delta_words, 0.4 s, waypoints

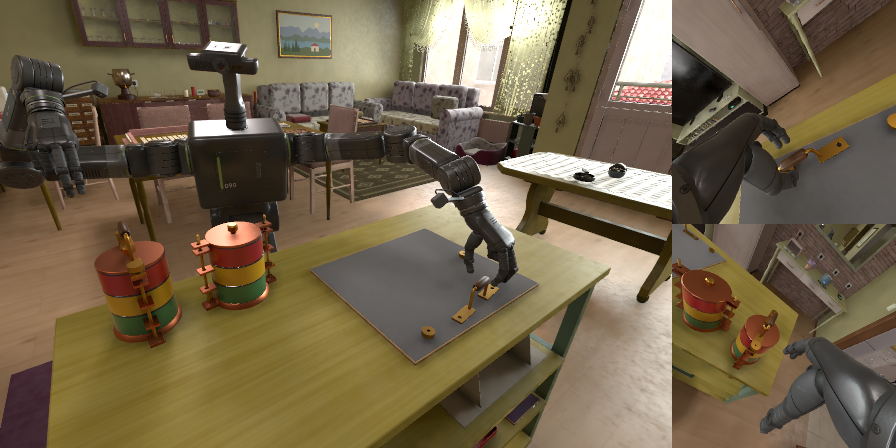R -538 232 678, 0 100 0, 56 0 -83, 96, tips 15 -12 123, 24 105 124, 6 106 125, -10 40 66, -22 39 60. L 329 417 628, 0 100 0, -68 0 73, 42, tips 15 -18 124, 24 -76 125, 6 -75 125, -10 -40 66, -22 -39 59. Base. Camera 508, 1 43 90, 100 -1 0

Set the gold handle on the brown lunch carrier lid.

R right 0t500500500i500500500m500500500r500500501l500500500 L right 1 down 22 away 1 close 27t500485500i500514500m501514500r500500500l500500499 B500500500
